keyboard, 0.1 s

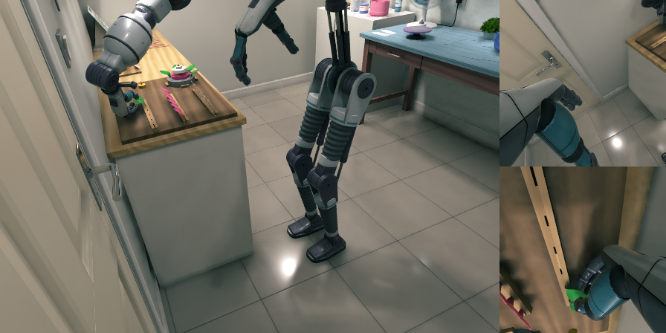R -523 531 1326, 17 27 95, -37 91 -19, 15, tips 22 40 153, 34 76 155, 9 76 154. L 26 251 822, 27 96 12, 87 -30 39, 119, tips 22 14 152, 30 -130 154, 6 -130 154. Base. Camera 1398, -4 56 83, 100 7 0

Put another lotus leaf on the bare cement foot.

R> w1
